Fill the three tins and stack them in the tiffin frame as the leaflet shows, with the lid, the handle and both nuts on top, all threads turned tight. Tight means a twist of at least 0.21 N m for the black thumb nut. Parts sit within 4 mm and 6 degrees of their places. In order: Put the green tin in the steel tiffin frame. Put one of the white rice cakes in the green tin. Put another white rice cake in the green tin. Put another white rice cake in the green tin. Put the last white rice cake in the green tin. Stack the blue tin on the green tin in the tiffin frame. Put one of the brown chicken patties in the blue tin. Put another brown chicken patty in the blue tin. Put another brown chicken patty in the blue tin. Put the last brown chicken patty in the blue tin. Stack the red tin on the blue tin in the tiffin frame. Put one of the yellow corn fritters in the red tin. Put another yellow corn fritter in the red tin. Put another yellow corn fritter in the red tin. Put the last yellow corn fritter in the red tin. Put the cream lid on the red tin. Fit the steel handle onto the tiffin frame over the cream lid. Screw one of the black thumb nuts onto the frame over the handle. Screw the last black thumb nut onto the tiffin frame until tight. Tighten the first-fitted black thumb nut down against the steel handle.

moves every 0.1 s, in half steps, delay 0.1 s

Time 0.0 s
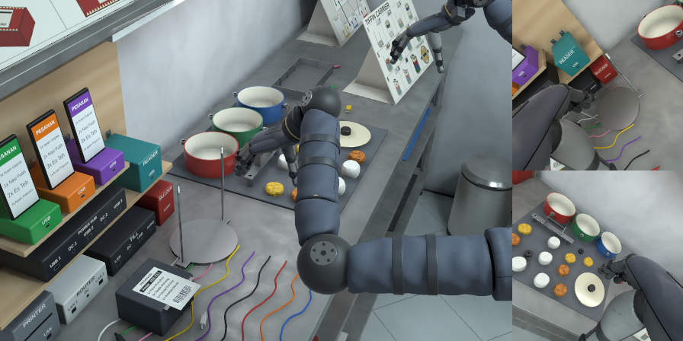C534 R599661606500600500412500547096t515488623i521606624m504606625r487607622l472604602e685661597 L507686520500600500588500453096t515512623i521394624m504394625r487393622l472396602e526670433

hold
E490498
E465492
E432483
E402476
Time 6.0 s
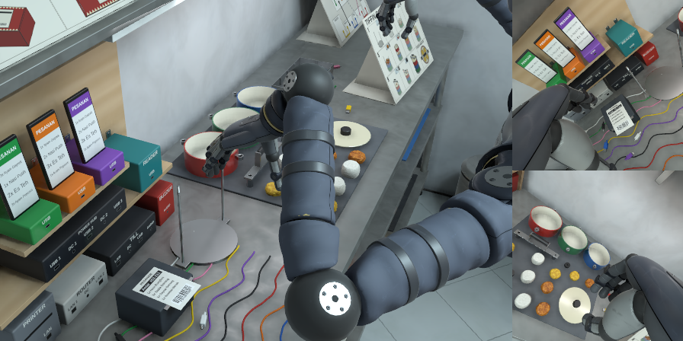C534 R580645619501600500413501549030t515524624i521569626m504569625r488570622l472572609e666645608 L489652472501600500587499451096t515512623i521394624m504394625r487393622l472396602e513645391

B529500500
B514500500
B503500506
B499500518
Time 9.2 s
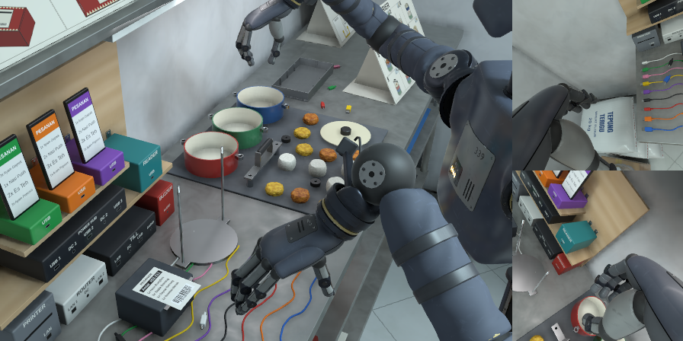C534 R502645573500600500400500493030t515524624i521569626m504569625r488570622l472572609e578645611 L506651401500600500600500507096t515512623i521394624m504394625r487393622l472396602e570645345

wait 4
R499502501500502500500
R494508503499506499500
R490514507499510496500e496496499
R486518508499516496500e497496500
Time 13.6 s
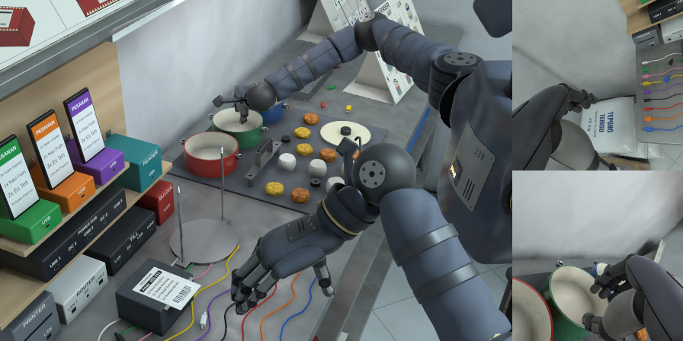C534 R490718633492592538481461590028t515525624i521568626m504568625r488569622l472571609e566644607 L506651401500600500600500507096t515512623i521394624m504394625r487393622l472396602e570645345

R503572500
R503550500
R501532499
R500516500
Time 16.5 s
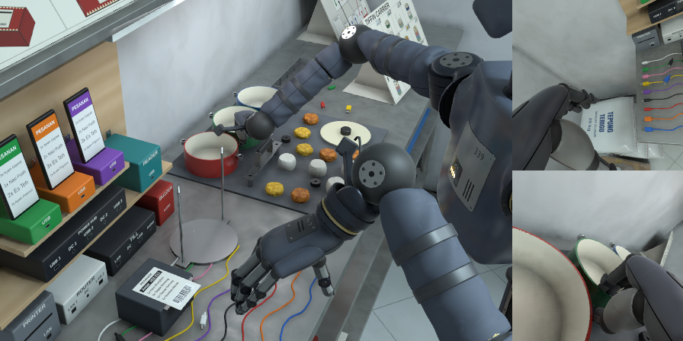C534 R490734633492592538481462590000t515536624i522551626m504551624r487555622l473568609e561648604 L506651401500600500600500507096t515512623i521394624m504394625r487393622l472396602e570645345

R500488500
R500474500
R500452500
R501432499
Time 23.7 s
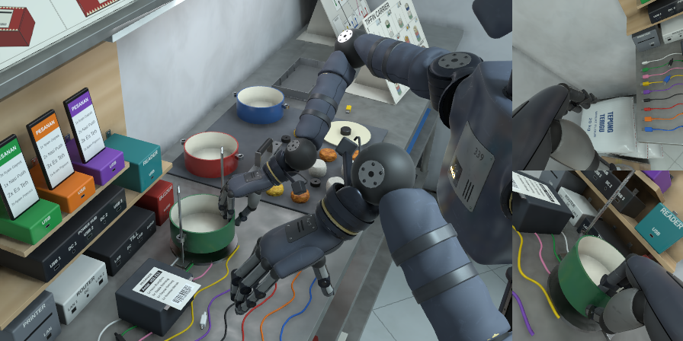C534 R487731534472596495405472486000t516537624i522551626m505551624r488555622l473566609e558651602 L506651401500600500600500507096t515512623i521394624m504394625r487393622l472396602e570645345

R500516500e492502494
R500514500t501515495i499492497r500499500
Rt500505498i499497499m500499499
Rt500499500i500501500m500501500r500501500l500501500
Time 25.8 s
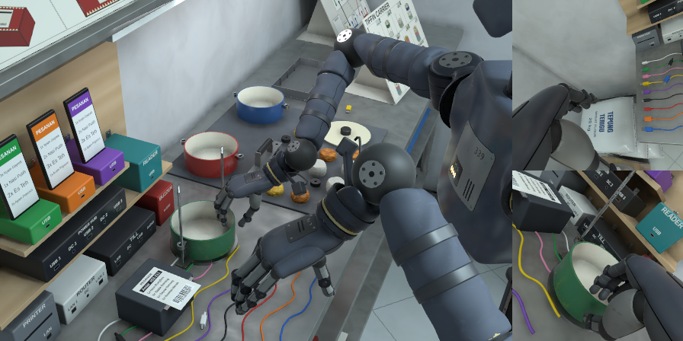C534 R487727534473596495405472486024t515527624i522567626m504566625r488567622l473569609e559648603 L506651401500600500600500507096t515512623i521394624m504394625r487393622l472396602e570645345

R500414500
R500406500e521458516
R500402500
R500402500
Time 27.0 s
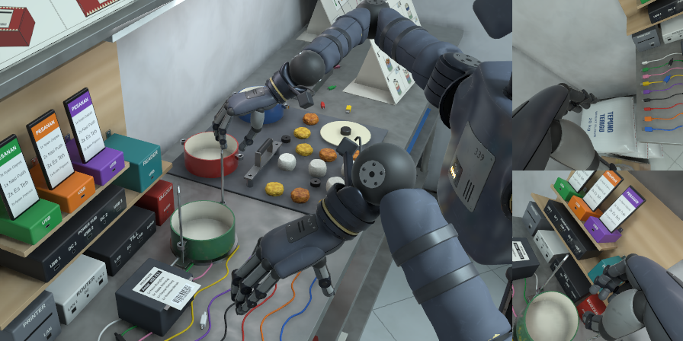C534 R487676534473596495405472486024t515527624i522567626m504566625r488567622l473569609e569634608 L506651400500600500600500507096t515512623i521394624m504394625r487393622l472396602e570645345

hold
R500500500
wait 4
Rt499499500i499502500
Rt499491502i498511502m500492494r500495497l500498500
Rt500477502i497525502m501479476r501481485l503486495
Rt500468499i495532498m502478460r502474465l506472479
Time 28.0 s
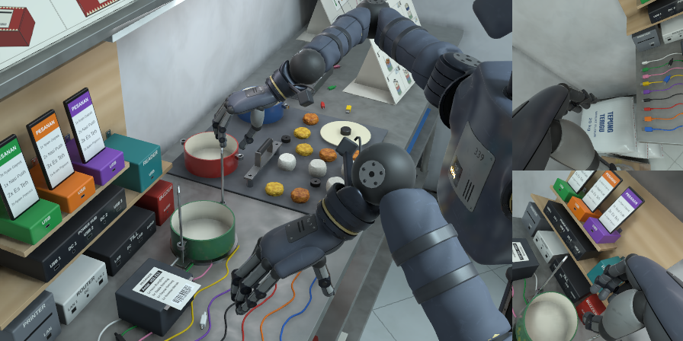C534 R487675534473596495405472486031t514521626i520574627m504560621r488563620l473568609e569634608 L506651401500600500600500507096t515512623i521394624m504394625r487393622l472396602e570645345

Rt501471497i496526496m502488461r502481456l506473460
Rm501498476r501494463l501486461
Rm500501490r500500484l500498475
Rm500501496l500501493
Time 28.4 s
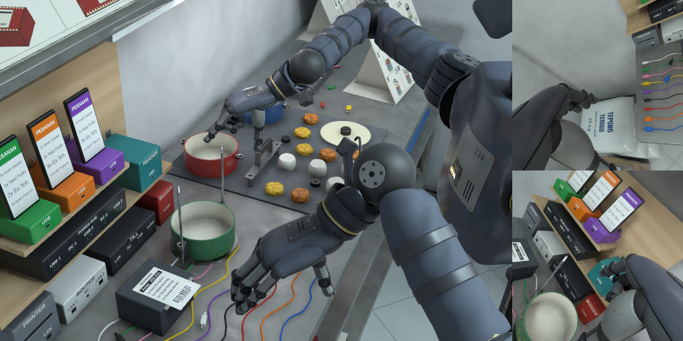C534 R487675534473596495405472486070t515489623i516604624m506543577r490540570l478538566e569634608 L506651401500600500600500507096t515512623i521394624m504394625r487393622l472396602e570645345

Rr500500498l501500498
Rl501500498
R499498504t499510501i499494501r500501497l500501497
R496490516497506500500t499516501i499488501l500501498
R491482528496514499500t500514501i500489501e511494506
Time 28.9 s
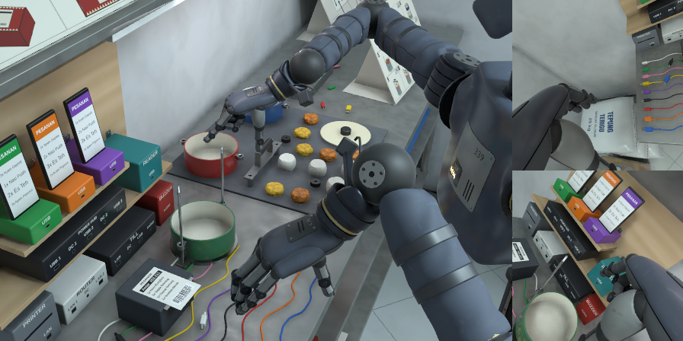C534 R487675535473596495405472487062t515494624i515599626m506544574r490540567l479539560e569634608 L506651400500600500600500507096t515512623i521394624m504394625r487393622l472396602e570645345

R490476544496520499500t500511500i500493499e516492504
R487472555496524499500t500506500i500493499
R487470564494528497500t500504500i500499500
R490472569493532496500t500501500i500500499
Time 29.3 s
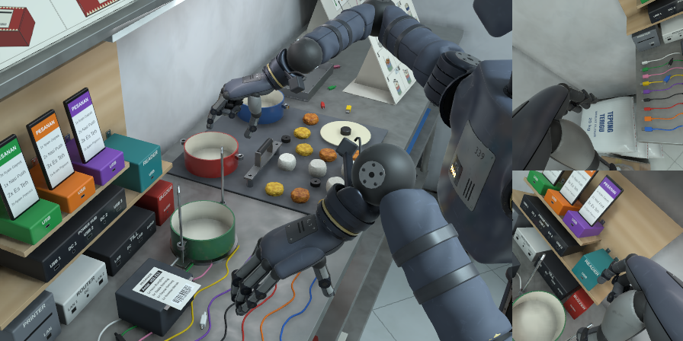C534 R484670545473596496404473503043t515508624i515587625m506544574r490540566l479539560e573633610 L506651400500600500600500507096t515512623i521394624m504394625r487393622l472396602e570645345

R494476568493534496500t500503500i500497500
R497484568493534496500t501510500i501488500m500500498r500500498l500500498
R500490565494534497500t501500500i500498500m500499500r500499500l501500500
R504496564494534497500t500497500m500500501r500500501l500500501
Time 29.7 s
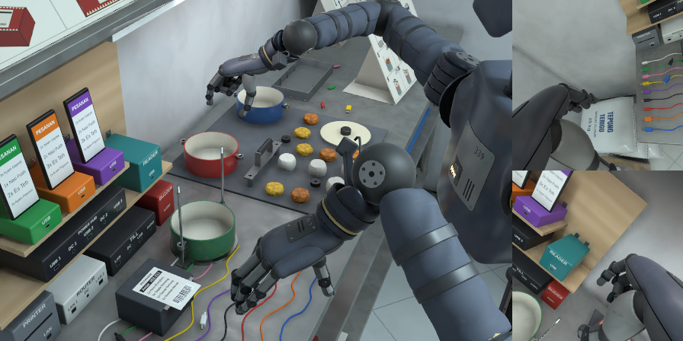C534 R483665560475597497407477529033t515514625i516581626m506544573r490540565l478539559e577634611 L506651401500600500600500507096t515512623i521394624m504394625r487393622l472396602e570645345

R508502562493534499500m500500501r500500501
R511510562493534499500
R517516559492534497500
R522522557492534497500
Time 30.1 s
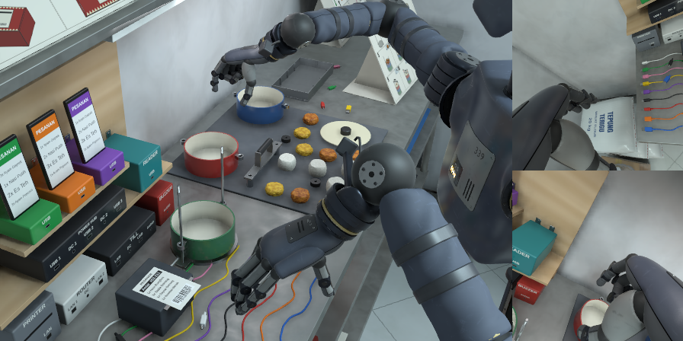C534 R485666574476597498418481553040t515509625i515585625m506544574r490540566l478539560e582635612 L506651401500600500600500507096t515512623i521394624m504394625r487393622l472396602e570645345

R524528555493534499500
R527536552493534499500
R531542551493534499500
R535546550494532500500
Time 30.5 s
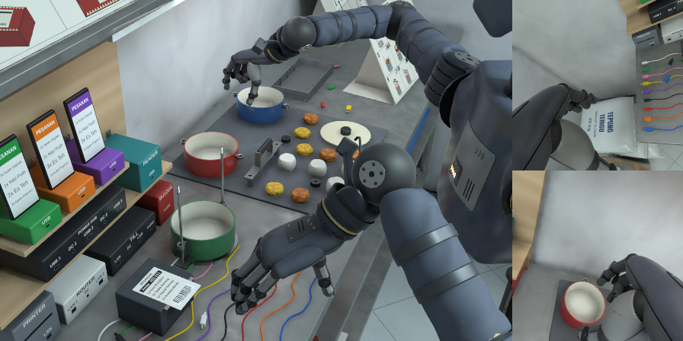C534 R491673586476597497434486574040t515509625i515585625m506544574r490540566l478539560e588638613 L506651401500600500600500507096t515512623i521394624m504394625r487393622l472396602e570645345

R539552548493532499500
R544558547493534499500
R547564544494534500500e537514500
R549570541493532501500e537514500
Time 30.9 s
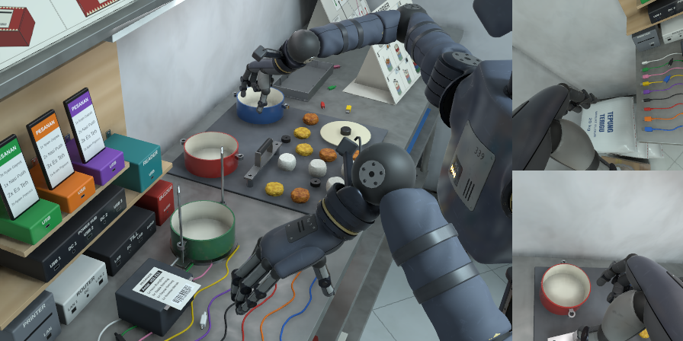C534 R500685597476597498455490589040t515509625i515585625m506544574r490540566l478539560e596640614 L506651401500600500600500507096t515512623i521394624m504394625r487393622l472396602e570645345

R551574540492532500500e535512499
R554578537492532500500
R554578534493530501500
R552576530494526500500
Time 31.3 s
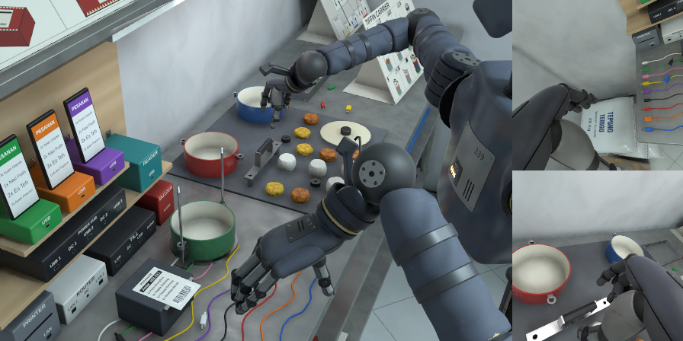C534 R511702605475597498477496597040t515509625i515585625m506544574r490540566l478539560e603642614 L506651401500600500600500507096t515512623i521394624m504394625r487393622l472396602e570645345

R544564524496522499500
R537552517497518500500
R531544514497514500500
R523534511497510500500
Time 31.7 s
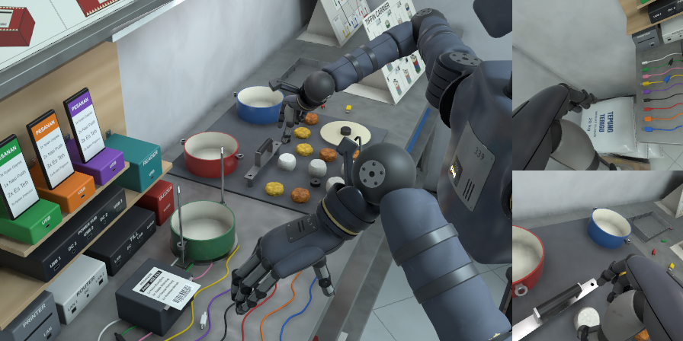C534 R520715610474597499493499600040t515509625i515585625m506544574r490540566l478539560e605642613 L506651401500600500600500507096t515512623i521394624m504394625r487393622l472396602e570645345

R511516506499506501500
R504504501
hold
hold
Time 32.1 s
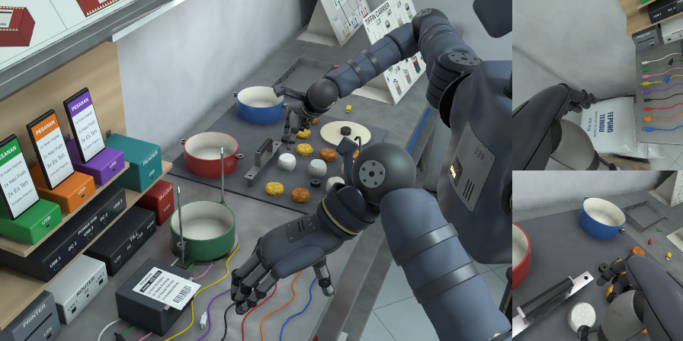C534 R523719611473596499497500600040t515509625i515585625m506544574r490540566l478539560e606641613 L506651401500600500600500507096t515512623i521394624m504394625r487393622l472396602e570645345

R499508499
R500522500
R500542500
R500558500499500499500t500503500i500497500
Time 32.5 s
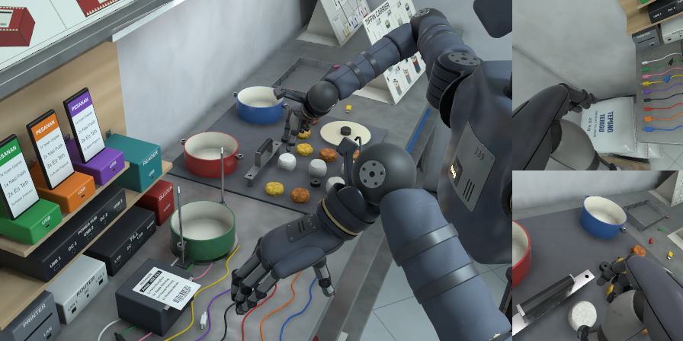C534 R523722611474596499497500600040t515509625i515585625m506544574r490540566l478539560e602641614 L506651401500600500600500507096t515512623i521394624m504394625r487393622l472396602e570645345

R500560500t500504500i500495500m500500499r500500499l501500499
R500554500t500503500i500497500m500499500r500500499l501500500
R500540500t500503500i500496500m500500499l501500499
R501526499t500500499i500501500m500500501r500500501l500500501
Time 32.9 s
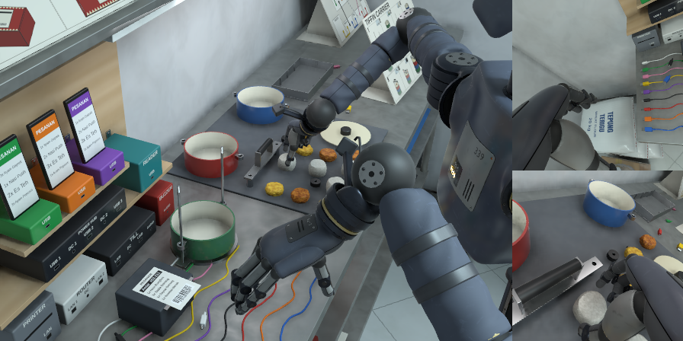C534 R523735611474597499496500600035t515512625i515581625m506543574r490540566l479539559e594641614 L506651401500600500600500507096t515512623i521394624m504394625r487393622l472396602e570645345

R501512499t500499500l500500501
R500504500
hold
Rt500505500i500496500r500500499l500500499
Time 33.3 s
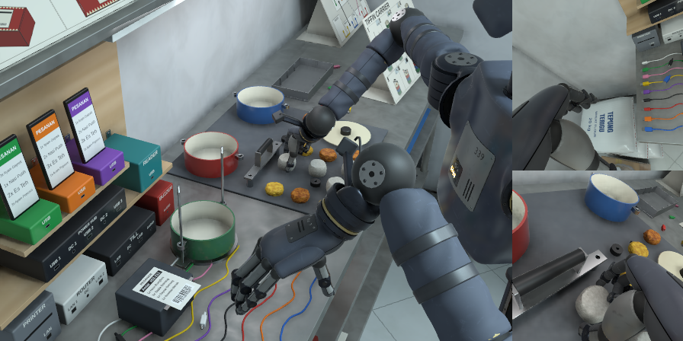C534 R523737611474597499497500600036t515511624i515582625m506543575r490540567l479539560e593641613 L506651401500600500600500507096t515512623i521394624m504394625r487393622l472396602e570645345

Ri500495500
Rt500505500i500495500
Rt500499500i500495500
Rt500500499i500499500
Rt500503500i500497500m500500498r500500499l500500499
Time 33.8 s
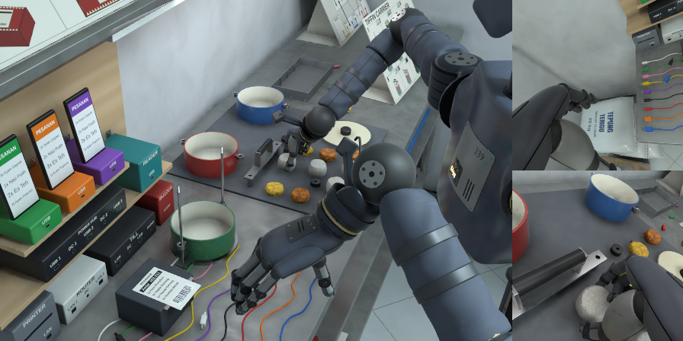C534 R523737611474597499497500600030t515514624i515577625m506543575r490540566l478539559e593641613 L506651401500600500600500507096t515512623i521394624m504394625r487393622l472396602e570645345

Rt500505500i500499500m500500497r500500498l501500498
Rt500505500i500497500m500500497r500500497l501500497
Rm500500497
Ri500496500r500501498
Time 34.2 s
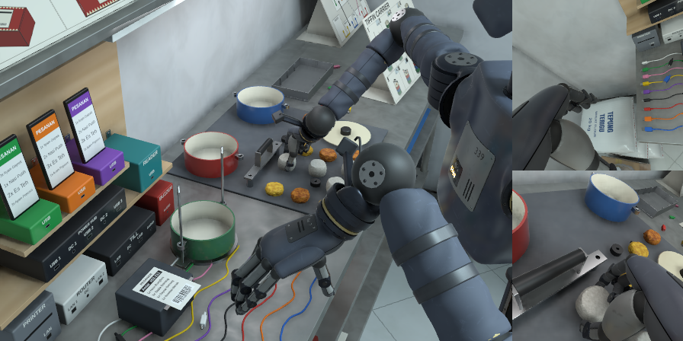C534 R523737611474597499496500600029t515516624i515577625m506543572r490540563l479539557e593641613 L506651400500600500600500507096t515512623i521394624m504394625r487393622l472396602e570645345

Rm500500498l500501499
R500498500
R500492500
R500486500
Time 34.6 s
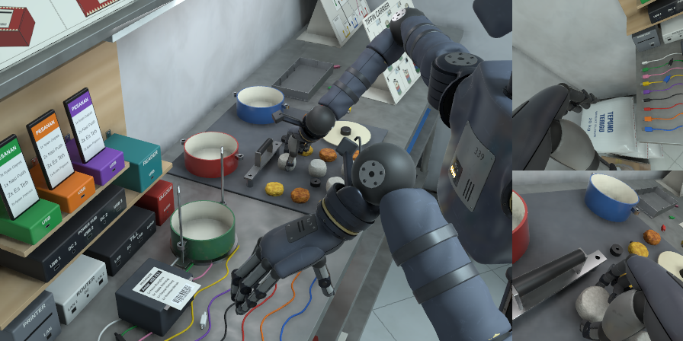C534 R523737611474597499496500600028t515516624i515576626m506543569r490541562l479540556e593641614 L506651401500600500600500507096t515512623i521394624m504394625r487393622l472396602e570645345

R500476500
R501470499t500505499i501496499
R501466499e518494501
R500466500e518494501
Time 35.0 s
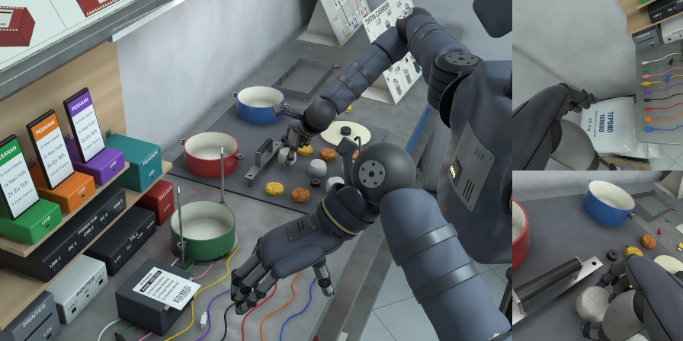C534 R523731611474597499497500600027t515517624i515576625m506543569r490541562l479540556e597640614 L506651401500600500600500507096t515512623i521394624m504394625r487393622l472396602e570645345

R500472500e514494503
R500480500
R500488500
hold
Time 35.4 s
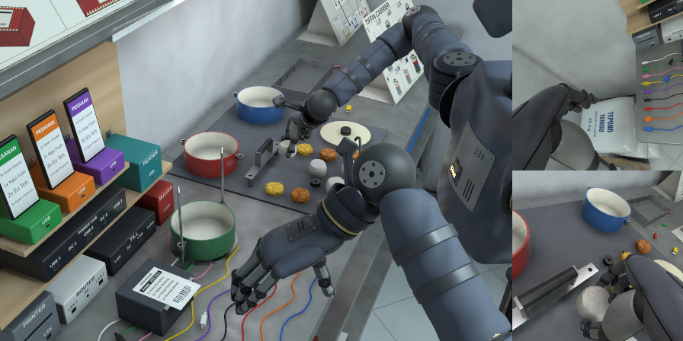C534 R523726611474597499496500600027t515518624i515576625m506543569r490541562l479540556e600640614 L506651401500600500600500507096t515512623i521394624m504394625r487393622l472396602e570645345

hold
hold
R500488500
R494472500
R476454493500494500500
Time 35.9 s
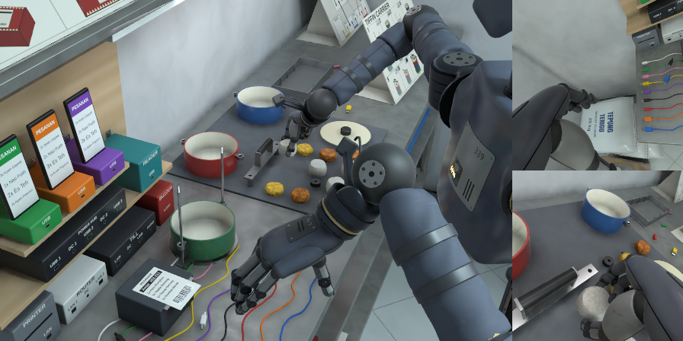C534 R523724611474597499497500600026t515518624i515575625m506543569r490541562l479540556e601639614 L506651401500600500600500507096t515512623i521394624m504394625r487393622l472396602e570645345

R456444487500486500500
R432446483500480500500
R415452477500474500500
R408454473500472500500
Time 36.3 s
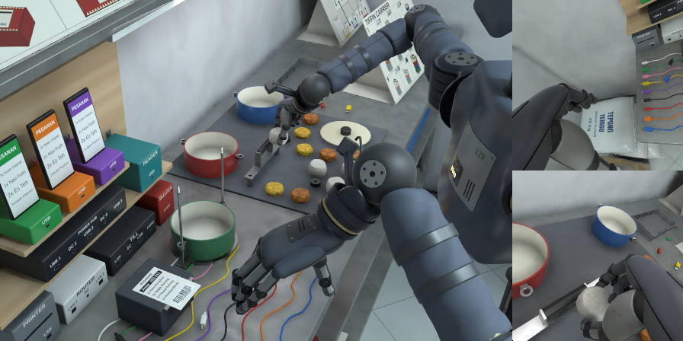C534 R511713608475597496485500599026t515518624i515575625m506543569r490541562l479540556e596639614 L507651401500600500600500507096t515512623i521394624m504394625r487393622l472396602e570645345

R411454470500470500500t501503501i500496500
R414454467501468501500
R417454464501468501500
R419456459500466500500
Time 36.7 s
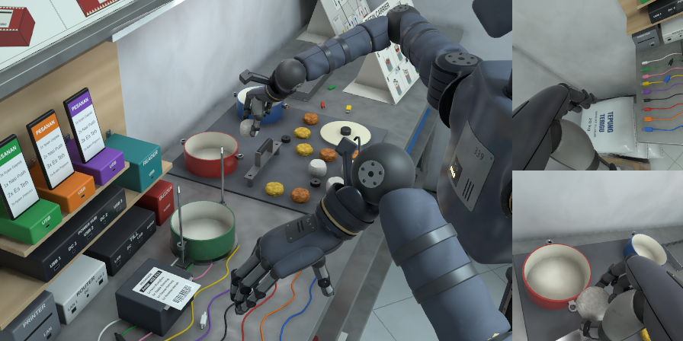C534 R492703601476597490462500593026t515518625i515575625m506543569r490541562l479540556e584639613 L506651401500600500600500507096t515512623i521394624m504394625r487393622l472396602e570645345

R425458456500466500500
R431460453500466503500e455488489 Le500498500
R438462452500464503500e458486486
R445464448500464500500e458490486
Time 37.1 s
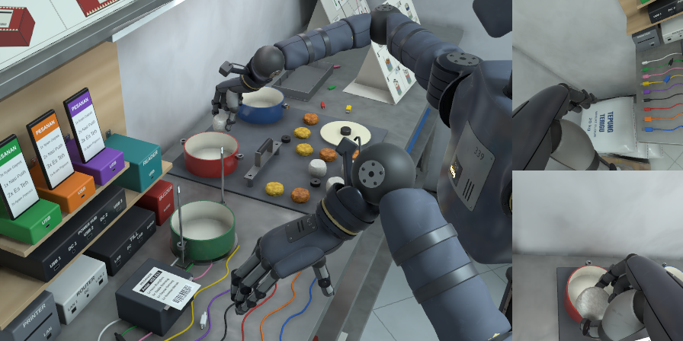C534 R475694591480597485440500580026t515518625i515575625m506543569r490541562l479540556e574637610 L506651401500600500600500507096t515512623i521394624m504394625r487393622l472396602e570645345

R453468445500466500500e463490486
R458468443499466501500
R463470441499466501500
R472474438500464500500
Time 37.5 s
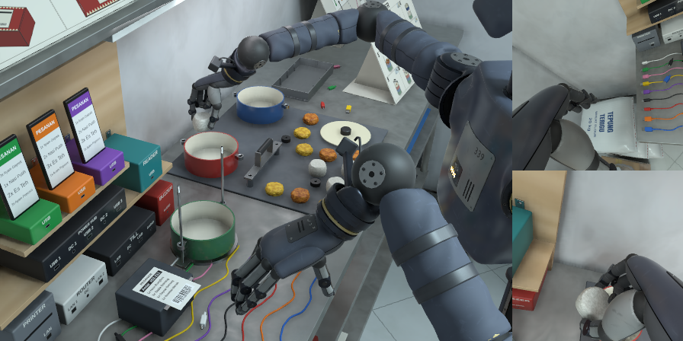C534 R465687579485597480421500561026t515518625i515575625m506543569r490541562l479540556e566635607 L506651401500600500600500507096t515512623i521394624m504394625r487393622l472396602e570645345

R478476435501464501500
R486480432499466501500
R492482429499466501500
R497484429500464500500
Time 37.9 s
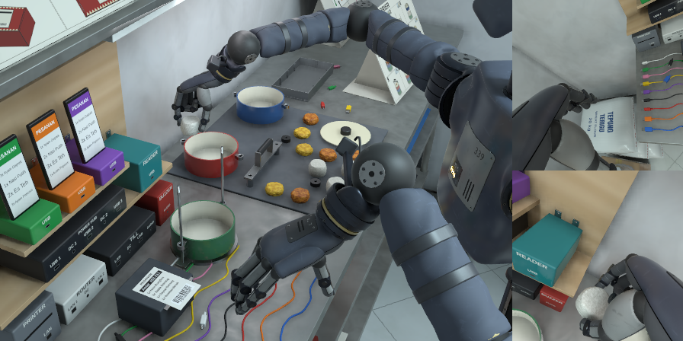C534 R461683564490597476407500538026t515518625i515575625m506543569r490541562l479540556e560634604 L506651401500600500600500507096t515512623i521394624m504394625r487393622l472396602e570645345

R503486426500464500500e480492489
R509488424500466500500e479490487
R516490422499466501500e484490490
R524494419499466501500
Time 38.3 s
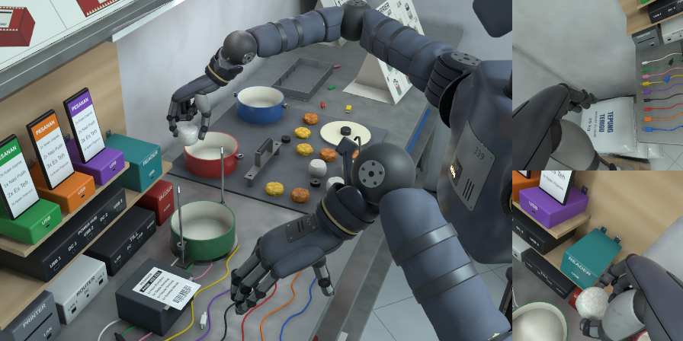C534 R462680547497597475401500512026t515518625i515575625m506543569r490541562l479540556e556632602 L506651401500600500600500507096t515512623i521394624m504394625r487393622l472396602e570645345

R527496419500466500500
R528496427499468499500
R528498435499474499500
R524500451500480500500
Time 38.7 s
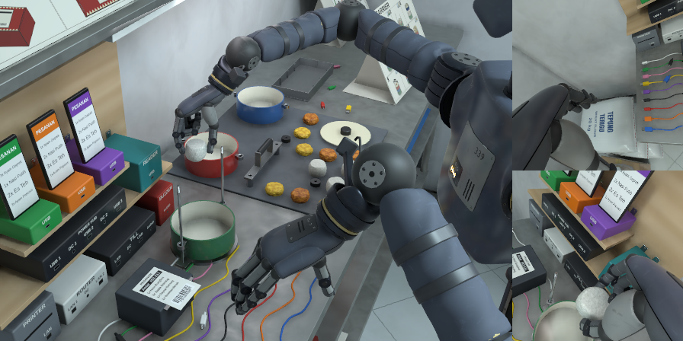C534 R468679531503597474401500487026t515518625i515575625m506543569r490541562l479540556e552632599 L506651400500600500600500507096t515512623i521394624m504394625r487393622l472396602e570645345

R520502463500484500500
R511500480
hold
hold
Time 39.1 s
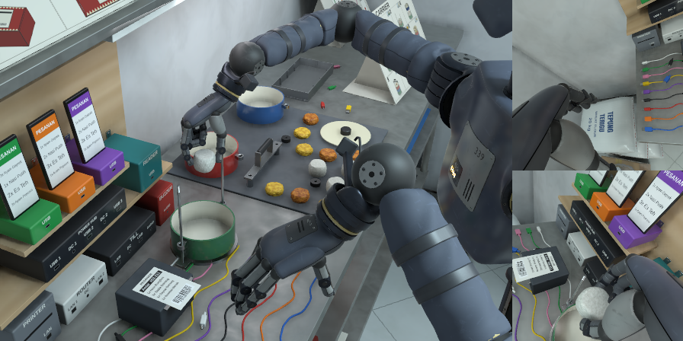C534 R472679524505597475402500478026t515518625i515575625m506543569r490541562l479540556e551632598 L506651400500600500600500507096t515512623i521394624m504394625r487393622l472396602e570645345

hold
R500512500
R499530499t499503499
R500558497499498499500
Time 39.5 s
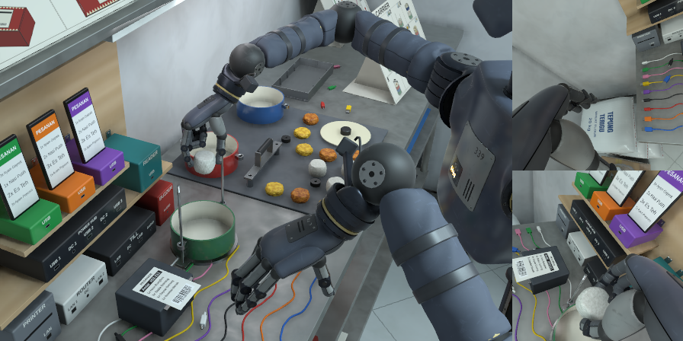C534 R472682524505597475402500478026t515518625i515575625m506543569r490541562l479540556e551633598 L506651401500600500600500507096t515512623i521394624m504394625r487393622l472396602e570645345

R499582499e494522497
R500598500e490526496
R500604500e489530491
R500606500
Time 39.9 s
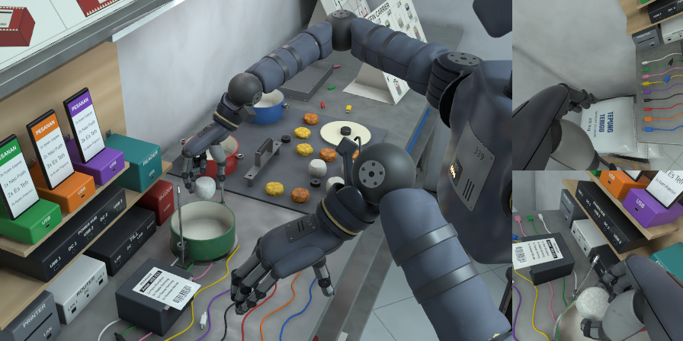C534 R472703524507596475403501477026t514518624i515575625m506543569r490541562l479540556e549639597 L506651401500600500600500507096t515512623i521394624m504394625r487393622l472396602e570645345

R500604500
R500604500
R501598499
R501578501
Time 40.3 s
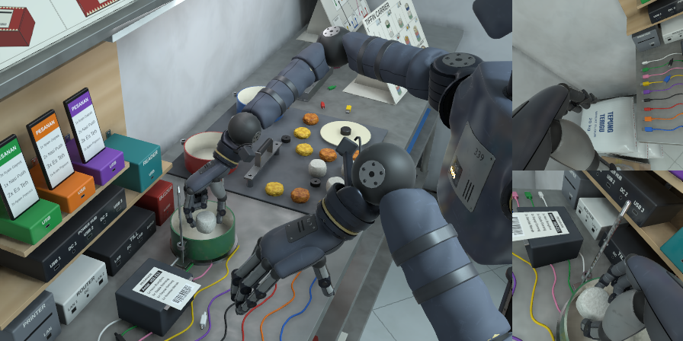C534 R472725523507596474403501477026t514518624i515575625m506543569r490541562l479540556e546649594 L506651401500600500600500507096t515512623i521394624m504394625r487393622l472396602e570645345

R501554501
R500536500e493512490
R500524500t501502500i500498500
R500512500t500501500i500499500
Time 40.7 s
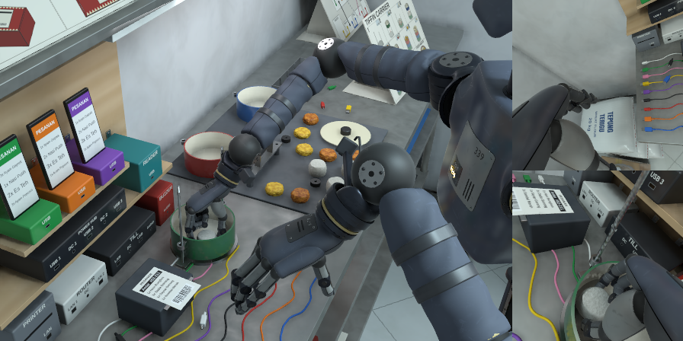C534 R472735524506596474403500477026t514518624i515575625m506543569r490541562l479540556e544652592 L506651401500600500600500507096t515512623i521394624m504394625r487393622l472396602e570645345

R500504500t500499500i500501500
Rt500498500i500502500
Rt500497500i500504500
Rt500496500i500505500
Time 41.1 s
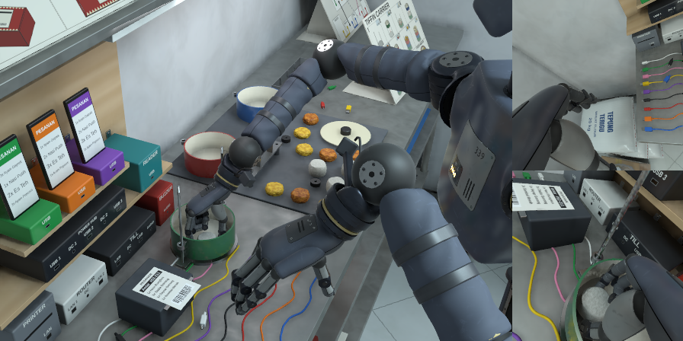C534 R472735524506596474403500477029t514516624i515577626m506543569r490541562l479540556e544653592 L506651401500600500600500507096t515512623i521394624m504394625r487393622l472396602e570645345

Rt500493500i500507500m500500502r500500502l500500502
Rm500500504
Rr500500502
Rt501499500m500500503r500500502l500500501
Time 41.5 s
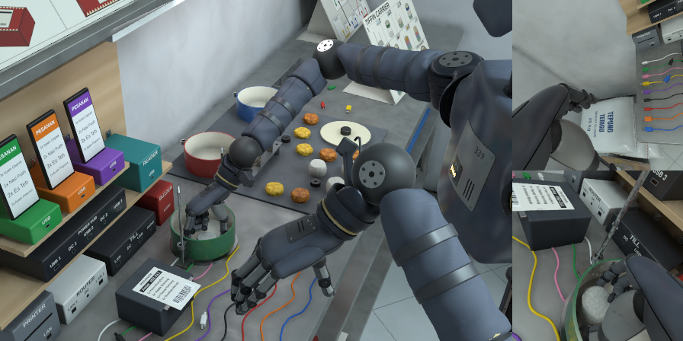C534 R472735524506596474403500477039t514509624i515584626m506543573r490541564l478540557e544653592 L506651401500600500600500507096t515512623i521394624m504394625r487393622l472396602e570645345

hold
Rl500499501
Rr500500501
hold
Rl501500501
R500498500
R500490500
R500478500
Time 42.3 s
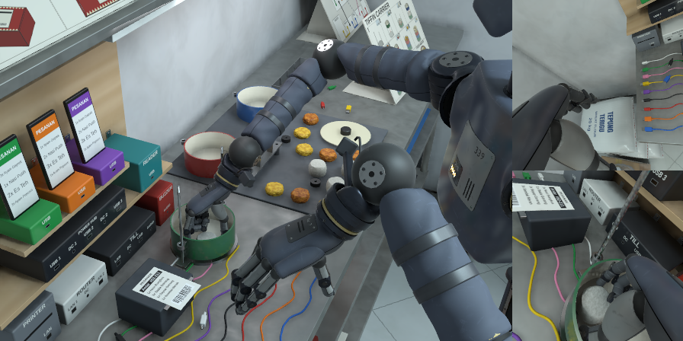C534 R472735524506596474403500477039t515509624i515584626m506543574r490541566l479539559e544653592 L506651401500600500600500507096t515512623i521394624m504394625r487393622l472396602e570645345

R500468500
R501458501
R501436499
R500414500
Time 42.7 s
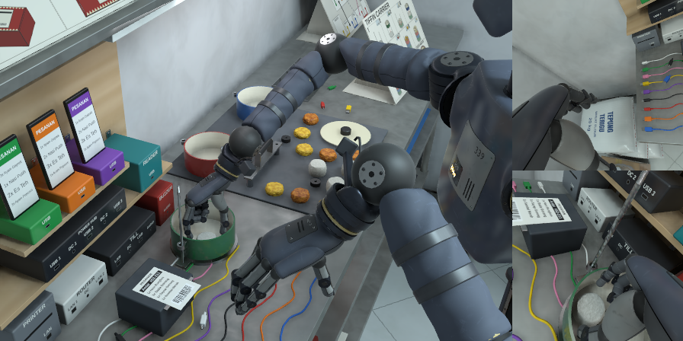C534 R472725523506596474403500477039t515509624i515584626m506543574r490541566l479539559e546648594 L506651401500600500600500507096t515512623i521394624m504394625r487393622l472396602e570645345

R500402500e514458517
R500396500e510452513
R500392500
R501392499
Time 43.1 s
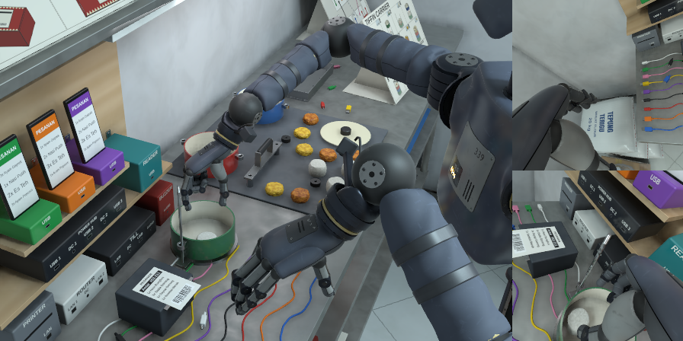C534 R472702524506596474403500478039t515509624i515584626m506543574r490541566l479539559e549639597 L506651400500600500600500507096t515512623i521394624m504394625r487393622l472396602e569646345

R501394501
R500394508503498500500i500501500
R504400527506494503500
R508412548508488503500e528472517
